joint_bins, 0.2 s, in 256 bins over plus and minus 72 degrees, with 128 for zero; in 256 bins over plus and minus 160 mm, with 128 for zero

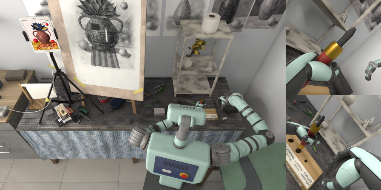R joints 70 78 -50 102 101 -71 37, 566 -275 202, 0 0 -100, 91 42 0, 35, tips 12 16 104, 20 63 105, 5 63 105. L joints 51 -1 -37 72 2 -22 127, 591 -193 152, 19 -98 -3, -98 -19 8, 0, tips 29 -55 86, 17 -33 55, 4 -34 54. Torso joints 218. Base. Camera -495 66 1382, 64 16 -75, 25 -97 0

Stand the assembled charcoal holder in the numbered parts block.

128 128 128 128 128 128 128 109 128 128 128 128 128 128 128 128 128 128 128 127 126 123 130 133 0 128 128 128 128 128 128 128 128 128 128 128 128 128
